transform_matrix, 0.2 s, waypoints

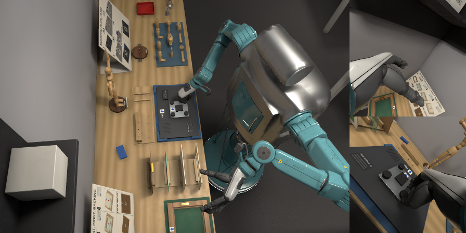R 288 -290 55, -2 0 -100, 100 -9 -2, 9, tips 13 30 124, 15 64 125, 7 44 70. L 510 309 609, 79 -37 -49, -37 -92 11, 96, tips 15 12 123, 21 -106 124, 4 -106 125. Base. Camera 705 472 1591, -19 -40 -90, -92 38 3
right matrix: 0.093 0.995 -0.022 0.288 0.996 -0.093 0.000 -0.290 -0.002 -0.022 -1.000 0.055; gripper: 0.009; thumb: 0.013 0.030 0.124; index: 0.015 0.064 0.125; middle: 0.007 0.044 0.070
left matrix: 0.495 -0.367 0.787 0.510 -0.096 -0.924 -0.371 0.309 0.864 0.108 -0.492 0.609; gripper: 0.096; thumb: 0.015 0.012 0.123; index: 0.021 -0.106 0.124; middle: 0.004 -0.106 0.125
base: 0.000 0.000 0.000

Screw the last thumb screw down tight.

right matrix: 0.093 0.995 -0.025 0.288 0.996 -0.093 0.004 -0.288 0.002 -0.025 -1.000 0.055; gripper: 0.016; thumb: 0.017 0.024 0.124; index: 0.014 0.069 0.125
left matrix: 0.497 -0.366 0.787 0.510 -0.094 -0.924 -0.370 0.310 0.862 0.110 -0.494 0.608
